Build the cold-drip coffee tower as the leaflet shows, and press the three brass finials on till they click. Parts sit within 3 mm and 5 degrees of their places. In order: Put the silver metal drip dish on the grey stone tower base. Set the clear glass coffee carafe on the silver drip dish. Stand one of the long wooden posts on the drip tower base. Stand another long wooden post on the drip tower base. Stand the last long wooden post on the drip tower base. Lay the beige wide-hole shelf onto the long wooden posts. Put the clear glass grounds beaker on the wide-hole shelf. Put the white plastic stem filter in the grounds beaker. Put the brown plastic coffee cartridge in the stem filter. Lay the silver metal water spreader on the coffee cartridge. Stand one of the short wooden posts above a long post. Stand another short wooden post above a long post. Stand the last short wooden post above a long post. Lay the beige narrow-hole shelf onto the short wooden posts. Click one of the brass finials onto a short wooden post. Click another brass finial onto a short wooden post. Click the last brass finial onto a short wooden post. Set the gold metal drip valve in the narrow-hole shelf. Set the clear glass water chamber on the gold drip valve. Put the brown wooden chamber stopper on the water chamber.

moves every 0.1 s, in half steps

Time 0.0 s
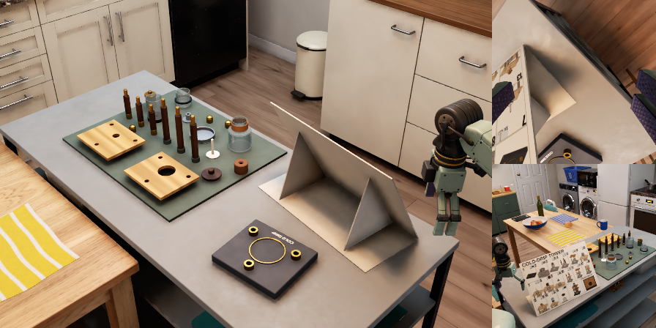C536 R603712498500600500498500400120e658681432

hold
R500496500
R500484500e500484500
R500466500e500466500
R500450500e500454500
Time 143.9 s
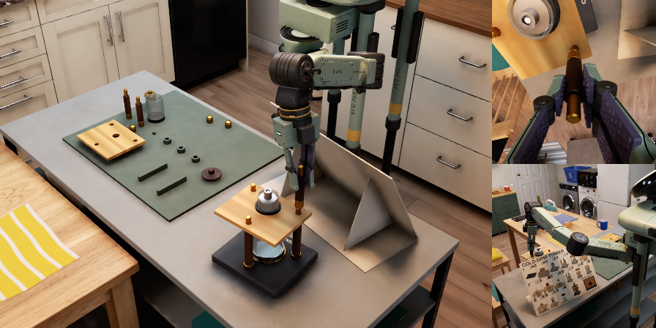C536 R528693504510598480588501548018e573667583

R497518501
R500520500
R500520500
R500516500
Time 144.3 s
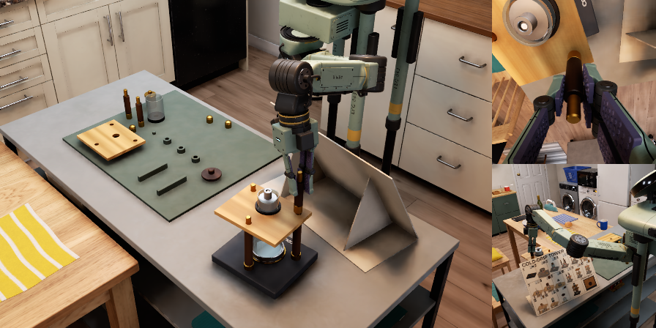C536 R527697504510598481588501548018e574669582

R500510500
hold
hold
hold
R500500500500500500513
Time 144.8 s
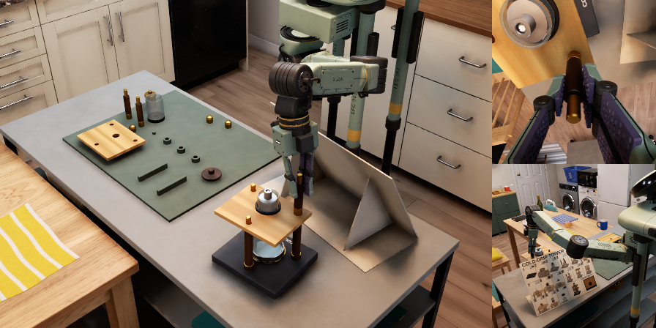C536 R527698504510598481588501548018e574669582

hold
hold
hold
hold
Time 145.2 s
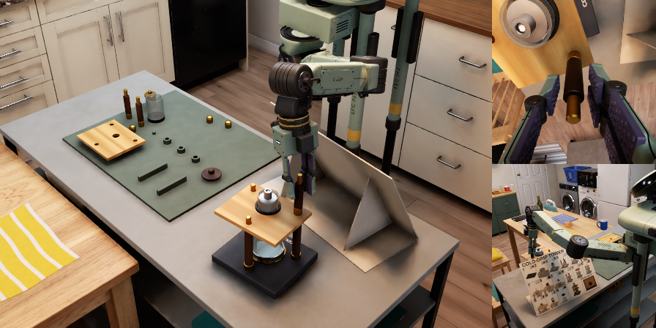C536 R527698504510598480588501548032e574669582

hold
R500482500
R500460500
R500428500
R498412504500500500506
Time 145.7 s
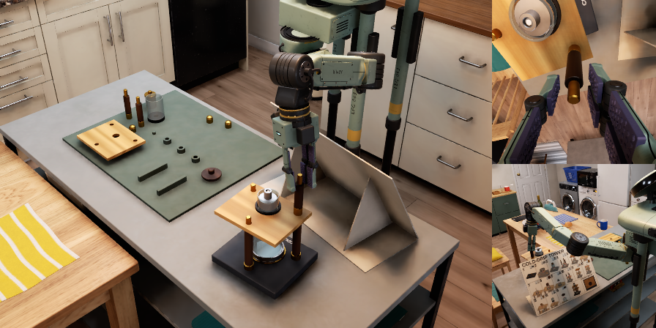C536 R528690504510598481588501548032e572665583

R489418513500502500500
R480442528501506498500
R460474550501510498500
R445496571503514499500
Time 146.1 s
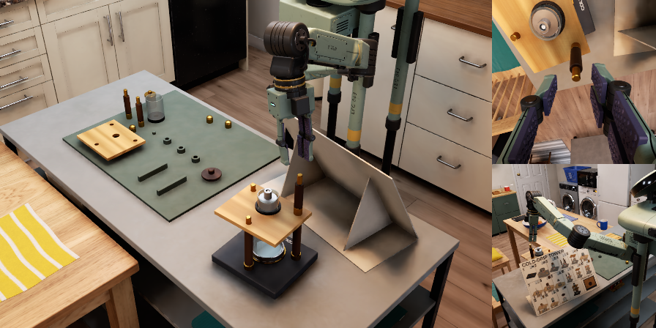C536 R523678510509598481589500545038e568659585

R433508587502516501500
R429510595502518501500
R428512598502518501500
R428512596504518500500
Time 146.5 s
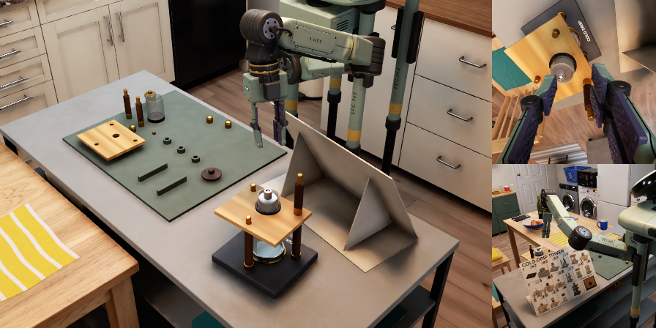C536 R509679528507598480594500534038e572659587

R426514597504520500500
R426514597504520500500
R426512597504518502500
R429512595504518502500
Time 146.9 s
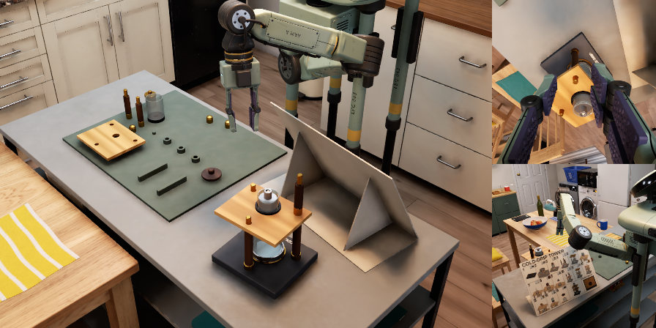C536 R495682548505598480598500521038e570658586

R427512595504518502500
R427512595502518501500
R427512595502518501500
R428512596502520501500
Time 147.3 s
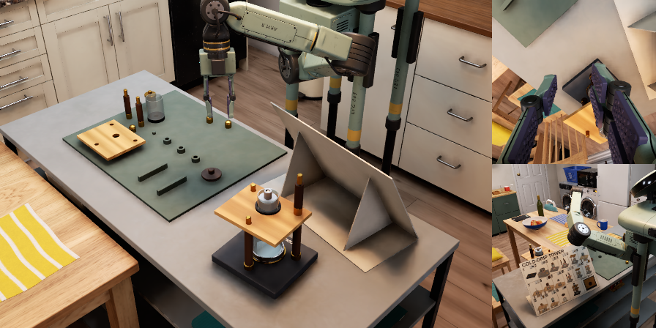C536 R480684568502598480600500508038e563656584

R428512596502520501500
R426512597502518501500
R426512597502518501500
R427512595502518501500
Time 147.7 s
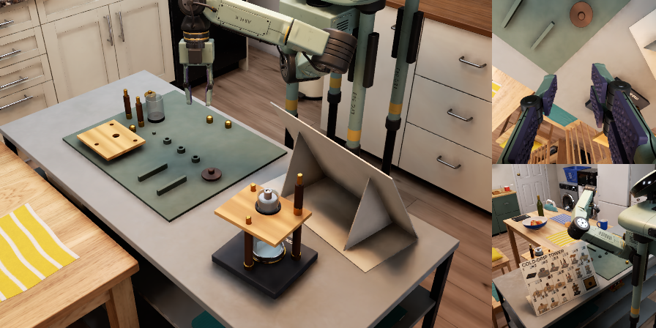C536 R466686587500598481600499495038e551653583

R427512595502520501500
R427512595502520501500e411504496
R428512596502518501500e401516494
R429512595501518503500e403510504
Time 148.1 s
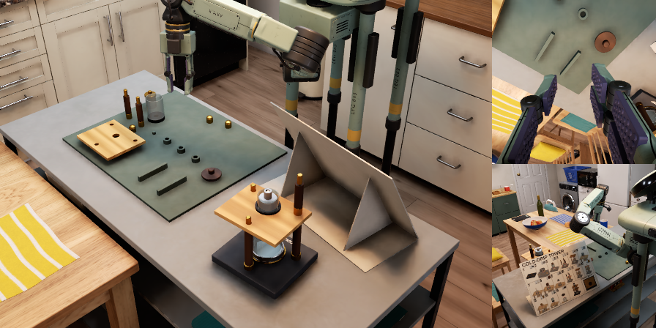C536 R451689607497598481598500482038e532653583

R429512595499518502500
R429512595499518502500
R428520592502518501500e396518522
R432530589502518501500e396532521
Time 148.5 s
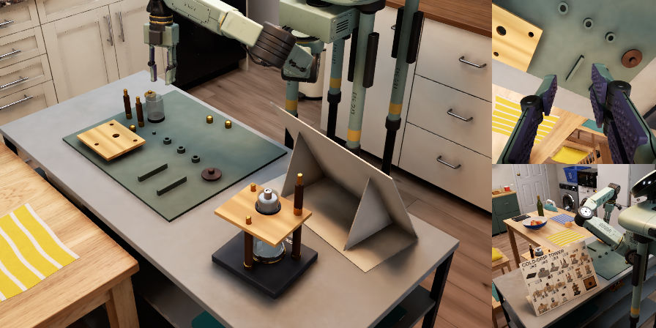C536 R436692627494598481595500469038e512653588

R434548586499518502500
R437558583499516502500
R438564581499516502500
R439566579501516503500
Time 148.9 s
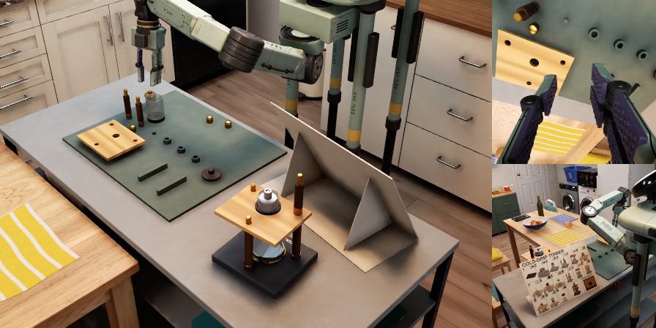C536 R423703644492598482591499458038e493658595

R443564575499516502500
R447560572499514502500
R458548555499510502500
R471534537501508503500
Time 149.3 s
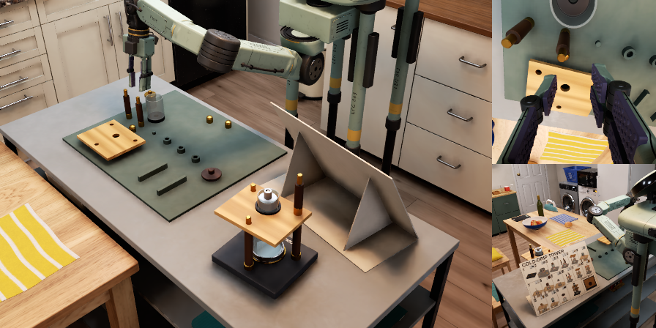C536 R413715659491598481586499450038e479663604

R485516517
hold
hold
hold
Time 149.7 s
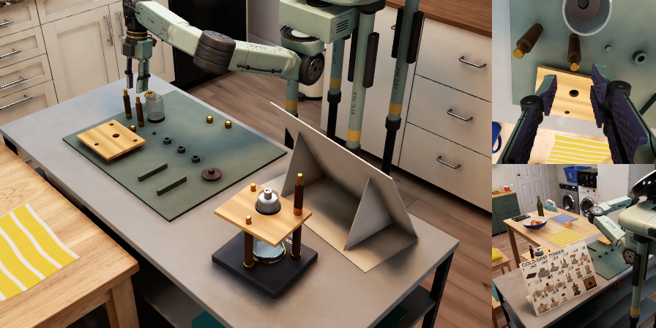C536 R411717661489598482586500448038e478664605

hold
R501514498
R500530500
R500548500
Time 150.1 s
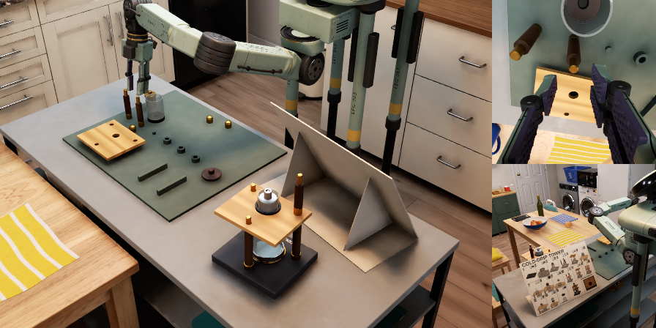C536 R411720661489598482586500448038e478665604

R500560500
R500566500
R500562500
R500548500
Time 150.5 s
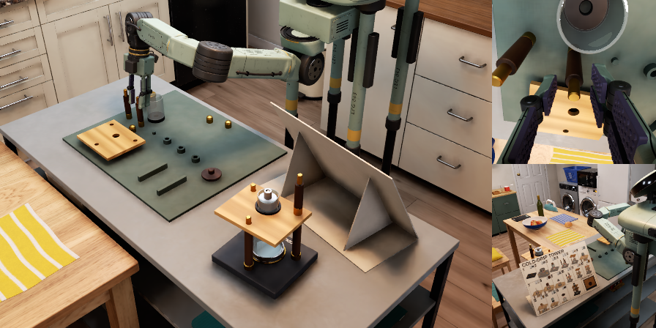C536 R411732661489598482586500448038e476671603

R500530500500500500492
R500514500
R500506500500500500474
R500502500
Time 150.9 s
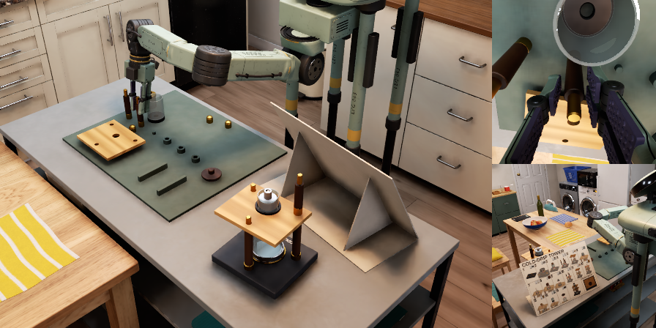C536 R411737661489598482586500448024e475673603

R500502500
R500502500
hold
hold
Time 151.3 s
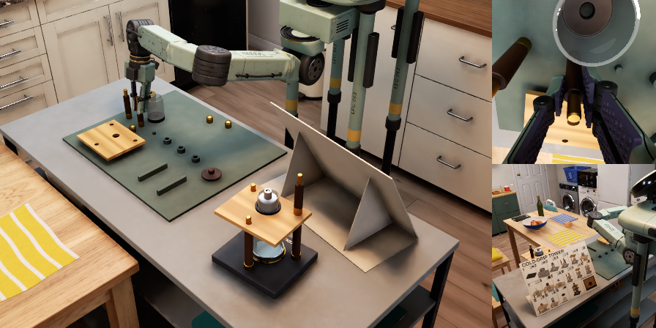C536 R411737661489598482586500448019e475673603

R500486500
R500464500
R503438495
R508424484500498500500
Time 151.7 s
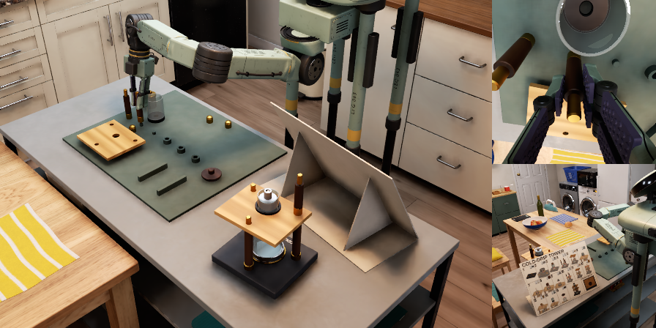C536 R411730661489598482586500448019e476670603

R522426460500496500500
R535438433500492500500
R545450417500490500500
R549450408499488497500
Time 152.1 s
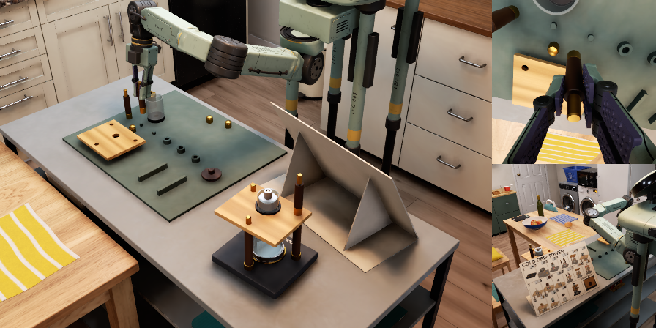C536 R417717649489598482588501452019e488663596

R549452408499488497500
R550450407498488499500
R550452407500488500500
R553454406500488500500
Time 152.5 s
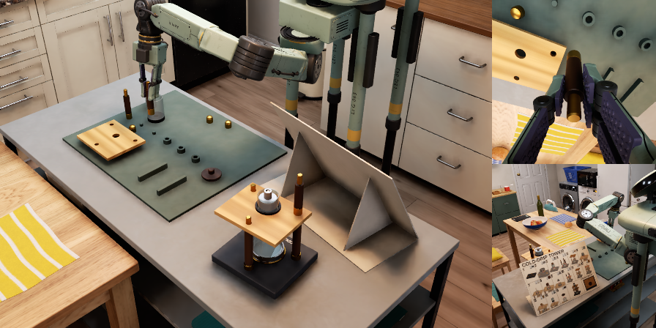C536 R427707630491598481592501460019e504660587

R552464403499488497500
R552476403499488497500
R554484399499488497500
R555488396500488500500
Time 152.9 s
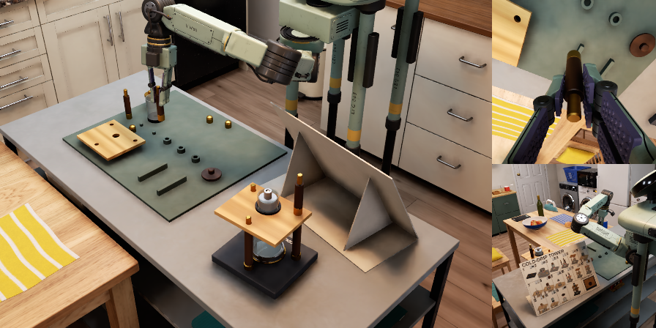C536 R438701610493598481595500468019e520661581

R555490396500488500500
R554492399498488499500
R555490398498488499500
R556490398498488499500
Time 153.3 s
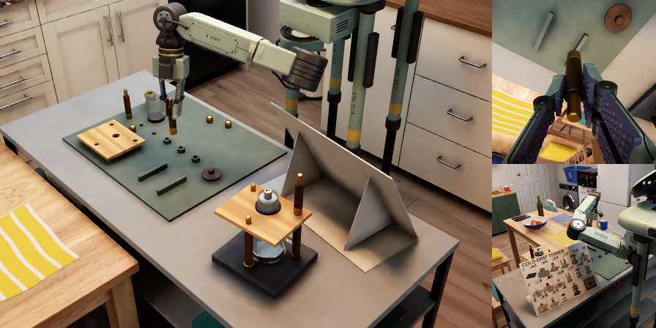C536 R449699589495598480597500476019e536663577

R557490397500486500500
R554490399498486499500
R554490399498488499500
R555490402498488499500
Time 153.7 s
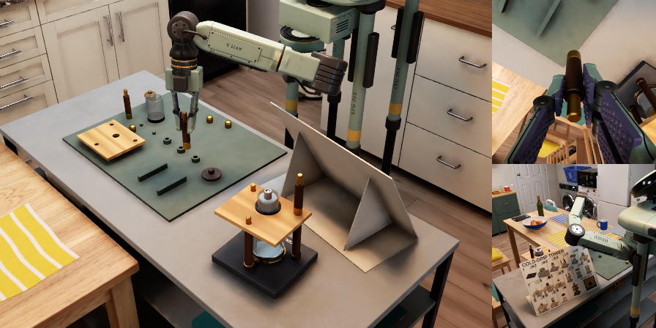C536 R460697568497598480599500485019e548666577

R555490400500488500500
R555490398500488500500
R555490398498488499500
R553490401498488499500
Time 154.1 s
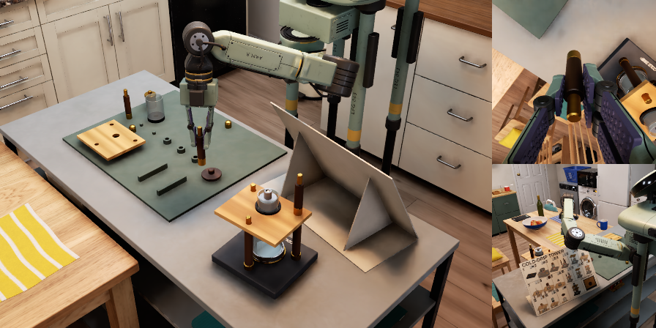C536 R472695547498598480600500493019e555667577

R554490399498488499500
R555490398497488501500
R554490399497488501500
R553490401498486499500
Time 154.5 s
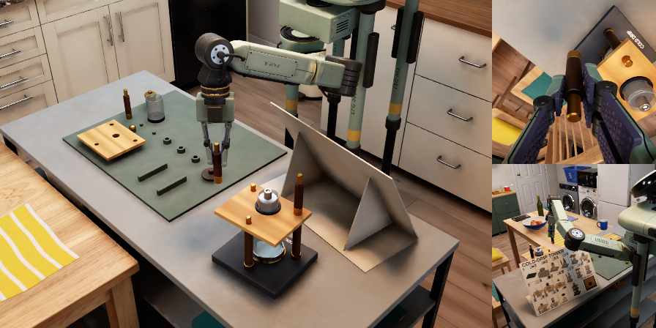C536 R483693526500598480600500502019e557667577

R554488399498486499500
R553490401498488499500
R551490405496490500500
R547492409496490498500
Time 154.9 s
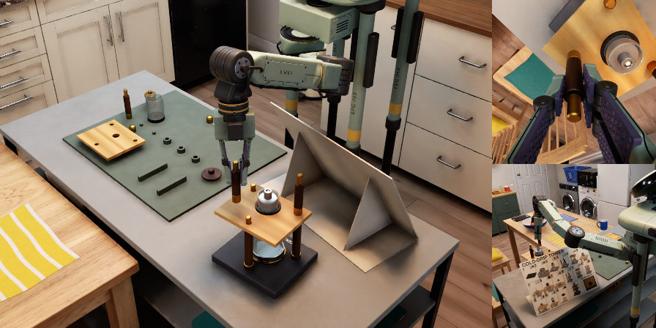C536 R494691505502598481599500511019e551667577

R535492428496492498500
R522494451498494499500
R510496476
hold
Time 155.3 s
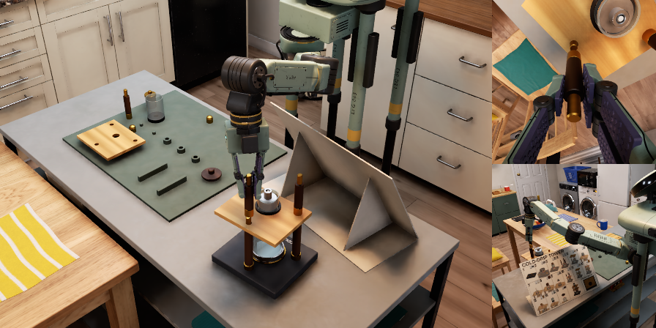C536 R500690494503598481599500515019e542666576

hold
hold
R498506508
R497514514
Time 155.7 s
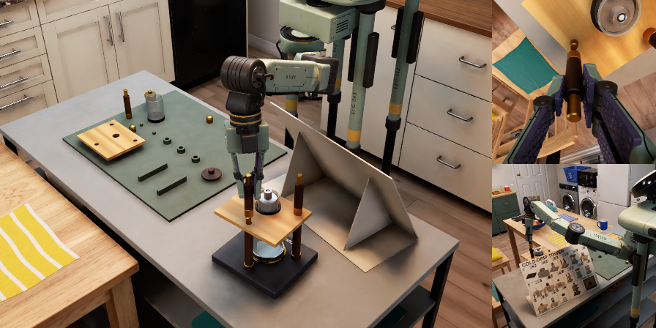C536 R500691494503598480599500515019e543666576

R498518513
R499518506500500500500
R497520501
R497520501
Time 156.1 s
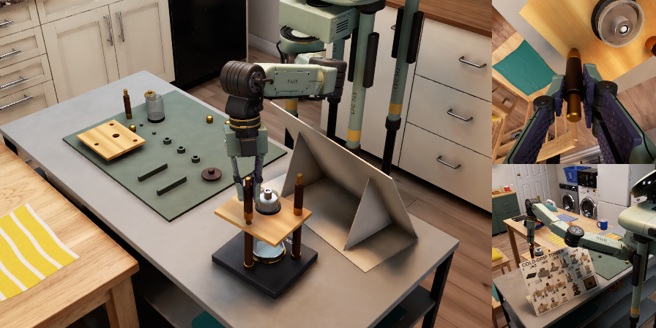C536 R499695496504598479599500515019e548668576

R500518500
R500516500
R500510500
hold
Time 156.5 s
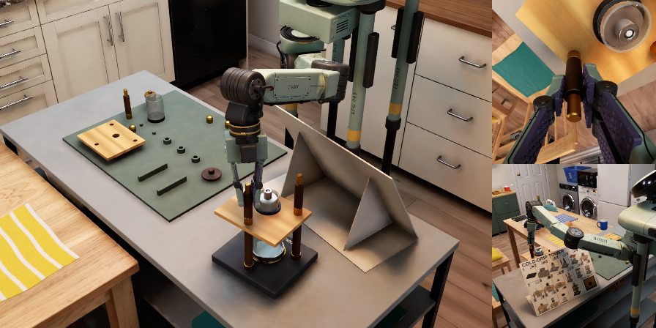C536 R499698496504598479599500515019e549670576

hold
R500502500500500500513
hold
hold
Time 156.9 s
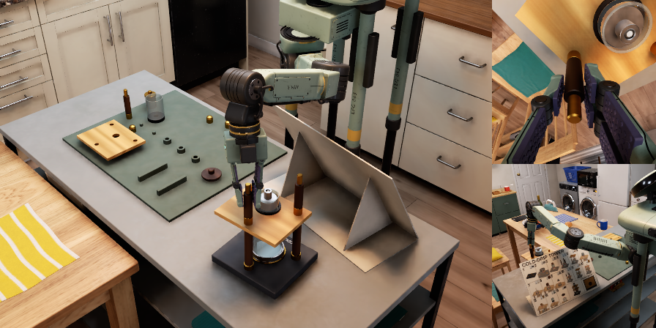C536 R499698496504598479599500515025e549670576

hold
hold
hold
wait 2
R500482500
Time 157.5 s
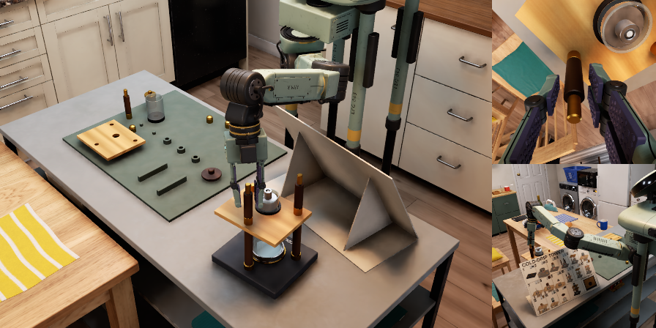C536 R499698496504598479599500515032e549670575

R500460500
R499430502
R498412504500500500506
R492418512
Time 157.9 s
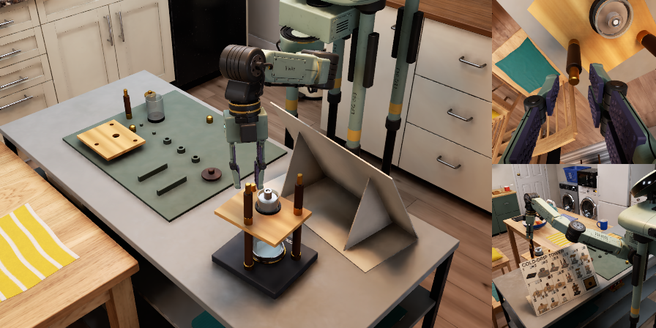C536 R499683497503598480599500515035e542663578

R485440526
R471470550500500500500
R457494575503500499500e539500501
R449508591504500500500e542510496
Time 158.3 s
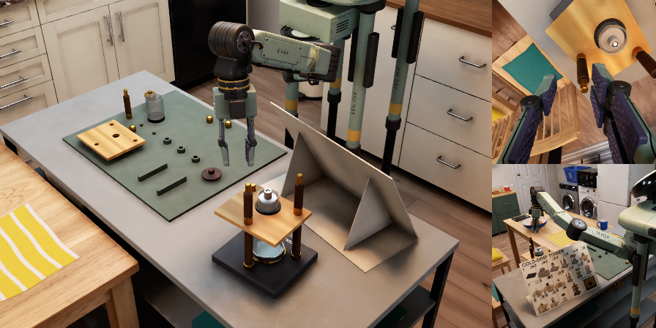C536 R492678508504598480599499515038e544659579

R442512601
R443514599504500502500
R441514603506500501500
R441514603
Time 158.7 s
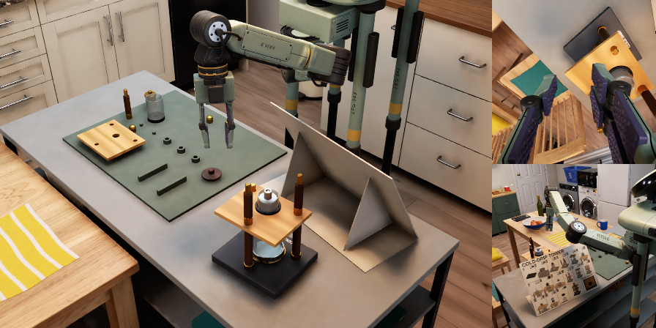C536 R481680529503598482599499515038e549661579

R441514603506500501500
R441514603
R442514601506500501500
R439514602506500501500
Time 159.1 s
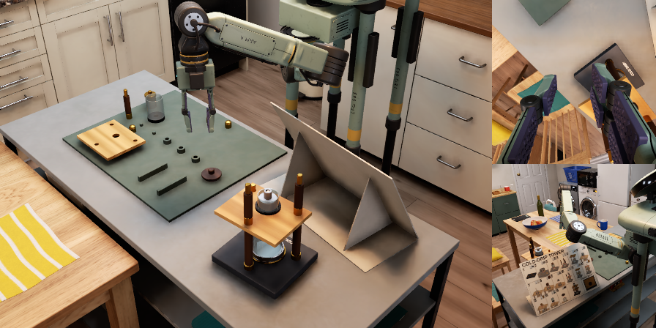C536 R469683550503599484599499515038e547661579

R438514603506500501500
R440512604505500503500
R441512603505500503500
R442512601506500501500
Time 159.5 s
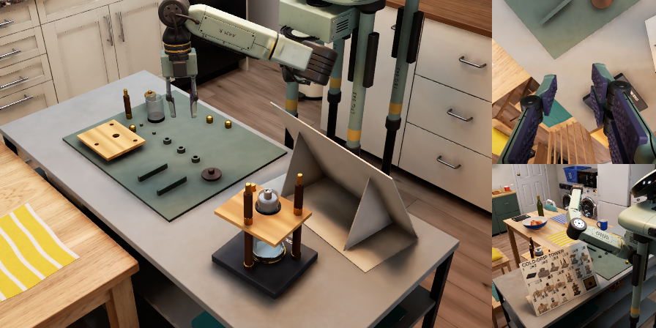C536 R457685571502599487599500515038e541660579

R439514602506500501500
R439514602
R441514603504500502500
R441512603506500501500
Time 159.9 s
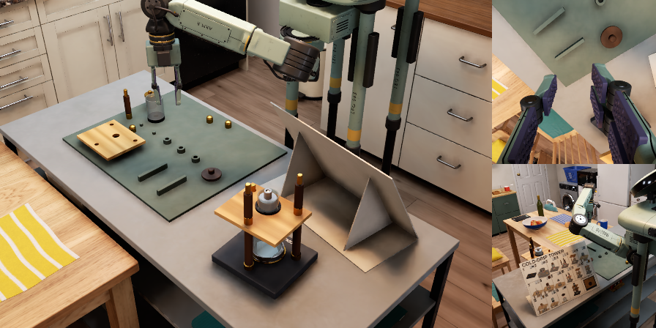C536 R445688591502599489599500515038e529658581

R441512603
R441512603504500502500
R441512603504500502500
R443514599505500503500
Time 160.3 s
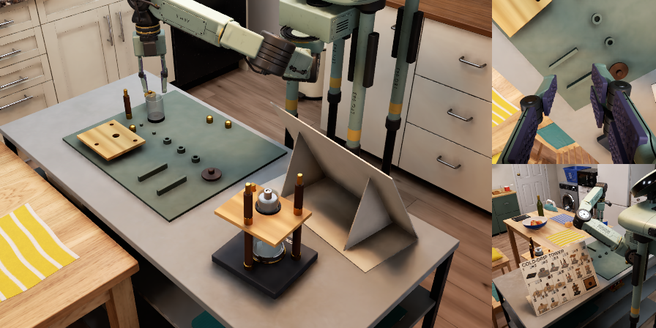C536 R433690613502600492599500515038e515656585

R443518599
R443524599504500502500
R445532595504500500500
R445542594505500503500
